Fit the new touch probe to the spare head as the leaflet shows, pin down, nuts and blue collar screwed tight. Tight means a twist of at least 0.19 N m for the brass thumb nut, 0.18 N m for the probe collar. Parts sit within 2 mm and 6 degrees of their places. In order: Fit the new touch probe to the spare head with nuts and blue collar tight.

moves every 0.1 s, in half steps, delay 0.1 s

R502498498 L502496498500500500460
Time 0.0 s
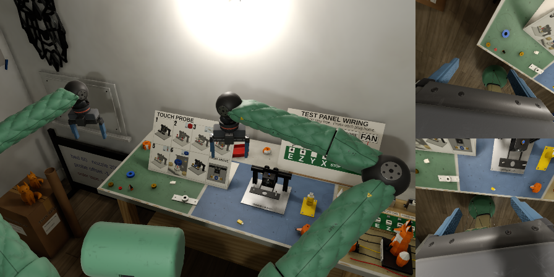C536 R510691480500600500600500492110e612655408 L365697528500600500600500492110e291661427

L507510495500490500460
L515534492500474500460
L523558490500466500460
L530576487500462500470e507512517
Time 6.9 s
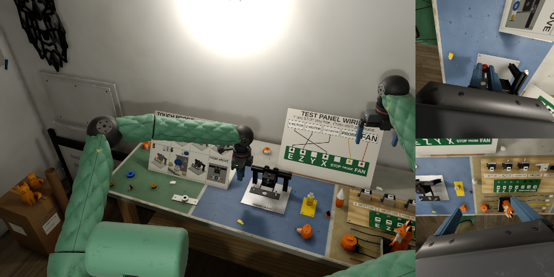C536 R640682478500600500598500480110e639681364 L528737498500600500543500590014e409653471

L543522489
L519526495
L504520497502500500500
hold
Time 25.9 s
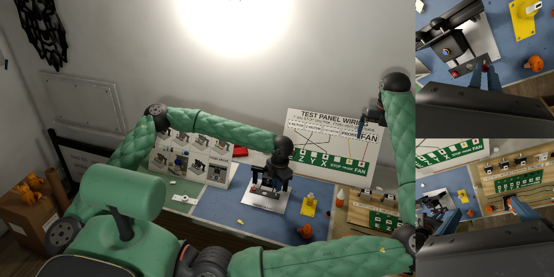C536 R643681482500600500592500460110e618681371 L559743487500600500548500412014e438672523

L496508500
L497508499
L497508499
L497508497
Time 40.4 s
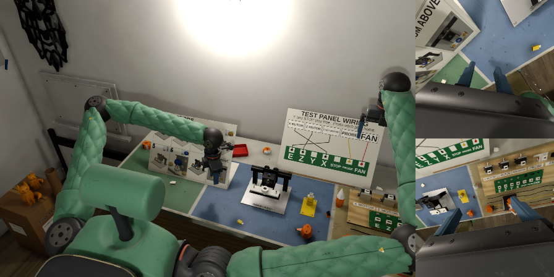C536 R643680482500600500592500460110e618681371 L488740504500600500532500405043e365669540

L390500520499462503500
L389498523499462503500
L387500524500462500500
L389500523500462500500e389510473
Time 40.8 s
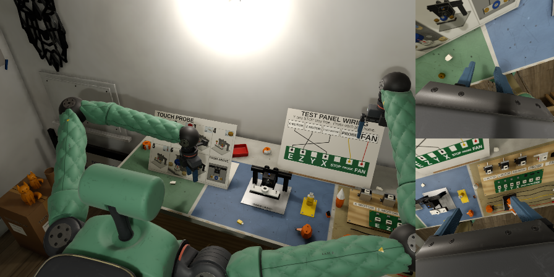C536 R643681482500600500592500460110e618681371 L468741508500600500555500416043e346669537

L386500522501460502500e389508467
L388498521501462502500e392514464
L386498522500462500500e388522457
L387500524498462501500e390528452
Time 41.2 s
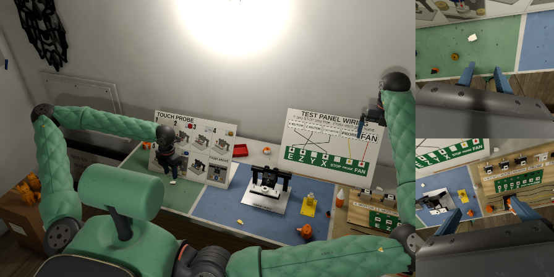C536 R643681482500600500592500460110e618681371 L444741513500600500576500435043e319671529

L389500523499462503500e395530450
L389500523501460502500e398534445
L389500523501460502500e396538439
L388500521500462500500e404544434
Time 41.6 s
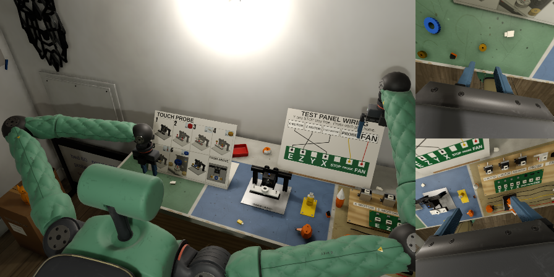C536 R643681482500600500592500460110e618681371 L417742518500600500593500464043e288680513

L388500521500462500500e407546428
L387500524500462500500e414550426
L387502524501462502500e420554425
L391510522501462502500e427554425
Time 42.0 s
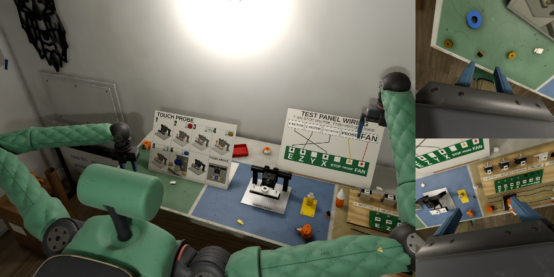C536 R643681482500600500592500460110e618681371 L396742523501600500599499488043e272688500

L397528522501462502500
L409546519501462502500
L436558511500466500500
L466558506500474500500
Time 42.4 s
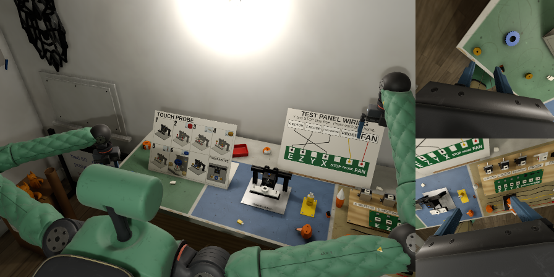C536 R643681482500600500592500460110e618681371 L375748527500600500599500517043e257702483

L486546503501486502500
L494534500
L499514498
hold
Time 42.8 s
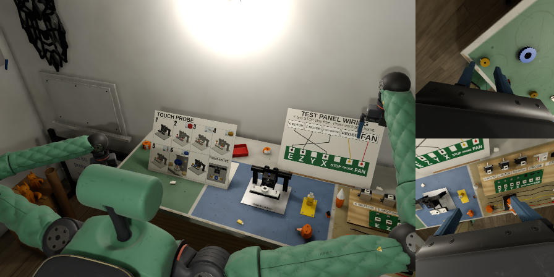C536 R643681482500600500592500460110e618681371 L370759528500600500596500529043e254707479

hold
hold
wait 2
L497500499
L499500498
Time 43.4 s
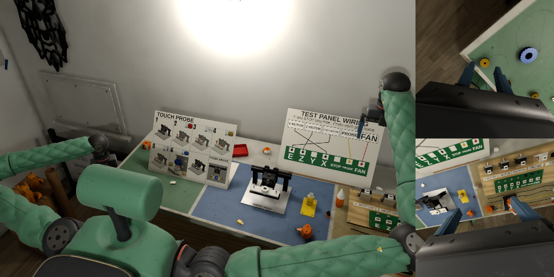C536 R643681482500600500592500460110e618681371 L370759528500600500596500529043e254707479

hold
hold
hold
L497520499
L499540498
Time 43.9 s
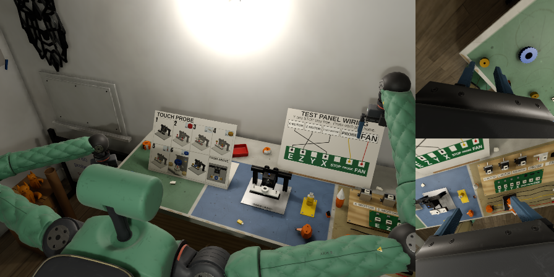C536 R643681482500600500592500460110e618681371 L371760528500600500596500529043e254707480

L499540498
L499526498
L497512497
hold
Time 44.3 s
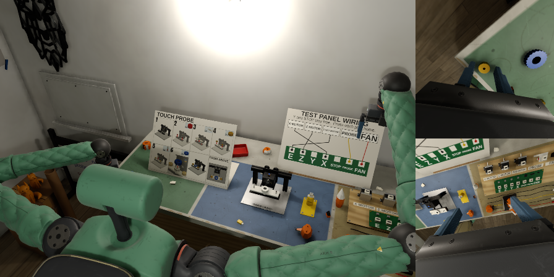C536 R643681482500600500592500460110e618681371 L371767528499600500596500529043e254709480

hold
L499498498500500500474
hold
L498500501
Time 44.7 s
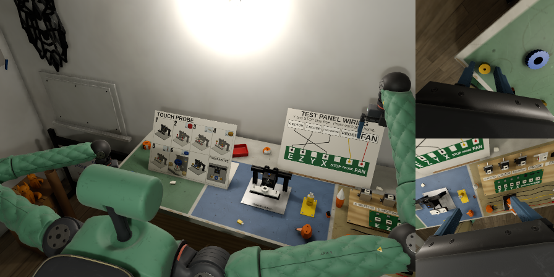C536 R643681482500600500592500460110e618681371 L371768528499600500596501529043e254709480

hold
hold
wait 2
L497500499499500498490
hold
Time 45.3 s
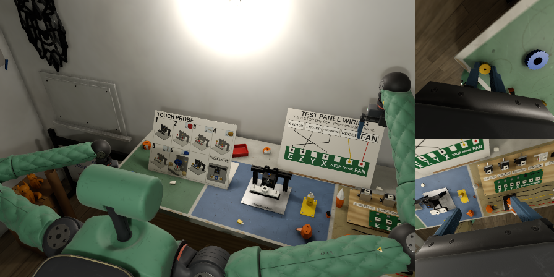C536 R643681482500600500592500460110e618681371 L371768528499600500596501529024e254709480

hold
hold
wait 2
L497474499e507486508
L499448498e510478509
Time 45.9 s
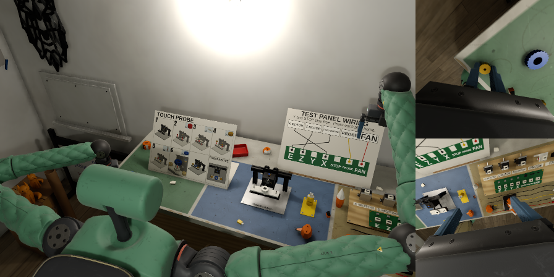C536 R643681482500600500592500460110e618681371 L371767528500600500596500529023e254708480

L513422495e513470518
L529410491500502500500e525460533
L555416488500504500500e545442556
L577438484500504500500e559436572
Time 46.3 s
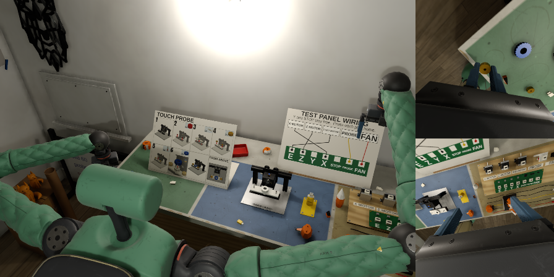C536 R643681482500600500592500460110e618681371 L375751527500600500596500528023e258700485

L595454481500504500500e575432585
L601470479e581430583
L601482479500502500500
L603488478499504498500
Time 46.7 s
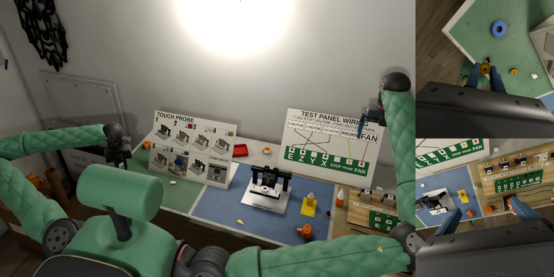C536 R643681482500600500592500460110e618681371 L396742523499600500597501526023e275685502

L602492476
L600494477499502498500e603450570
L603494478501504497500e610450565
L605494477e616456563
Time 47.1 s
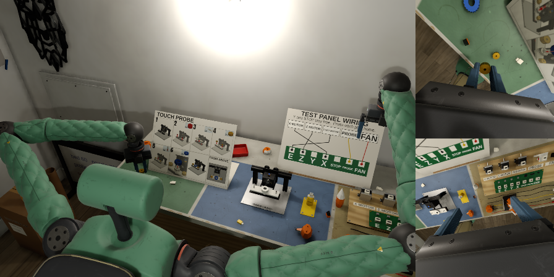C536 R643681482500600500592500460110e618681371 L419741519499600500597501523023e296674517

L607494477500502500500e620464562
L603494478499504498500e618468552
L603494478
L605492477501504497500
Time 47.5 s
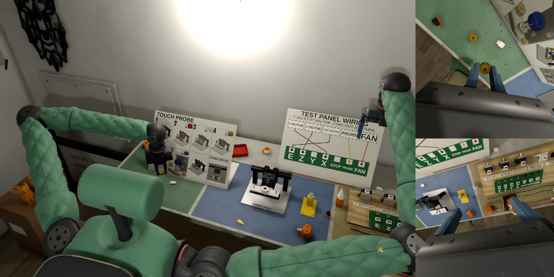C536 R643681482500600500592500460110e618681371 L442740514499600500598501521023e321666528

L601494479
L601494479500502500500e622482529
L603494478499504498500e622482522
L605494477
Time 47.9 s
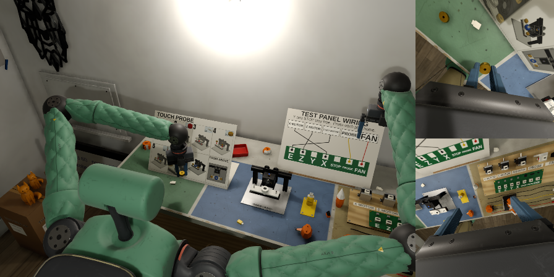C536 R643681482500600500592500460110e618681371 L465739510499600500598501519023e346661534

L605494477501502497500
L603494478502502499500e621496510
L605492477500504500500e621494503
L603492478
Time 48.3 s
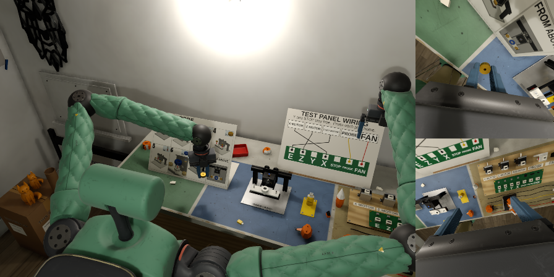C536 R643681482500600500592500460110e618681371 L488739505499600500599501517023e371658535

L605494477499504498500
L603494478
L603494478501502497500e613508487
L603492478501504497500e614508480
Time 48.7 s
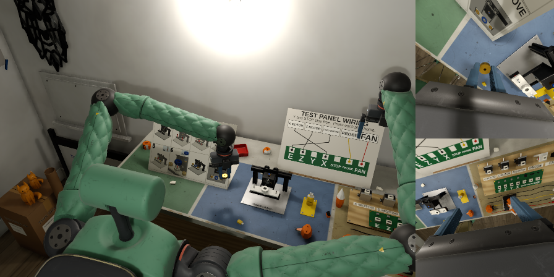C536 R643681482500600500592500460110e618681371 L511738501499600499599501515023e394659534

L598492478e610514480
L591498481502502499500e602520481
L567510485502502499500e582522484
L543522490e558526491
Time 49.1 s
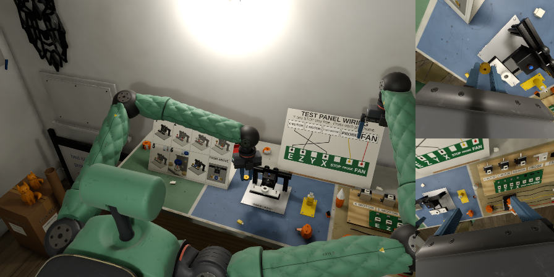C536 R643681482500600500592500460110e618681371 L533738497499600500599501512023e414660529

L518524496499502498500e534526500
L504520499
L497510499
hold
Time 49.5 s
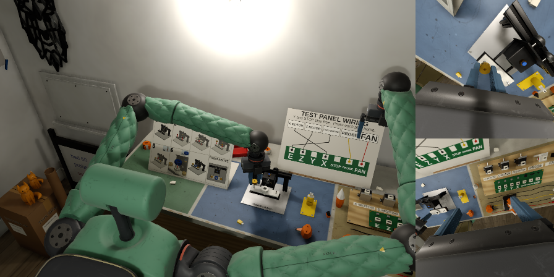C536 R643681482500600500592500460110e618681371 L537743496500600500599500511023e417663529

hold
hold
hold
hold
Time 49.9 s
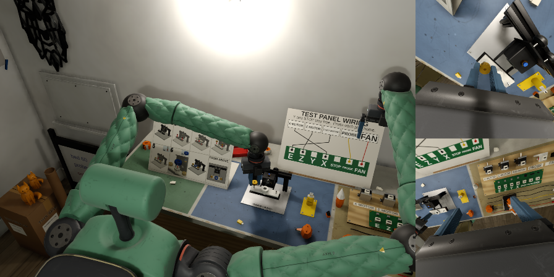C536 R643681482500600500592500460110e618681371 L537743496500600500599500511023e417663529

hold
L496494500
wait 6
L497498497
L497500497
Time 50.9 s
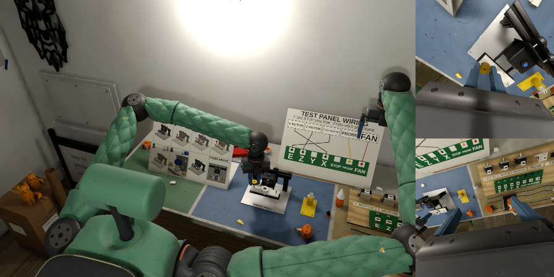C536 R643681482500600500592500460110e618681371 L537743496500600500599500511023e417663529

L497504497
L497506497
L497508499
L497508499
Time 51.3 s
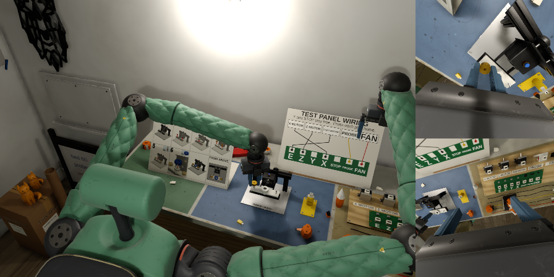C536 R643681482500600500592500460110e618681371 L537744496500600500599500511023e417664530

L497508499
L497506499
L497506499
L497508499
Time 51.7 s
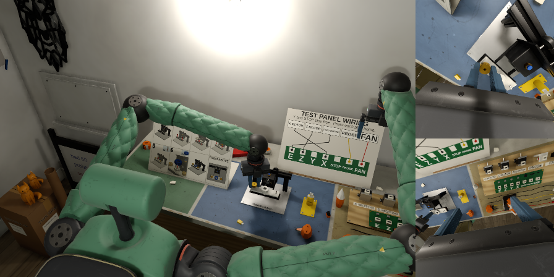C536 R643681482500600500592500460110e618681371 L537747496500600500599500511023e417665530

L497506499
hold
hold
L497502499500544500500e511526507
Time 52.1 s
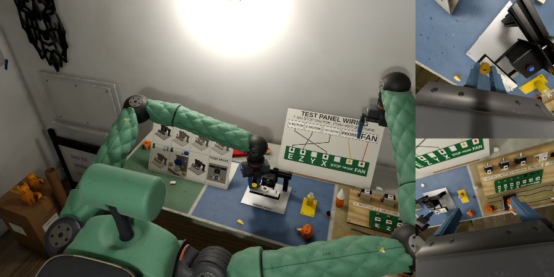C536 R643681482500600500592500460110e618681371 L537748496500600500599500511023e417665530

L496502500500588500500
L496502500500608500500e510556520
L496502500500610500500
L497502499500608500500e510552515
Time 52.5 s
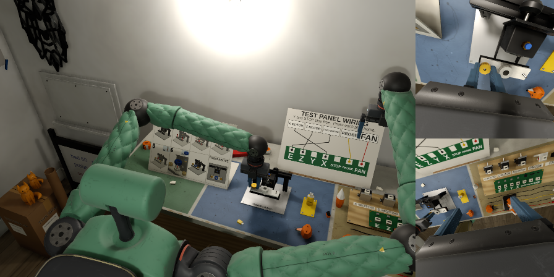C536 R643681482500600500592500460110e618681371 L536748496500600500583500444023e417673534

L497502499500610500500
L497502499500610500500e511550513
L497502499500610500500
L497502499500610500500e512544508
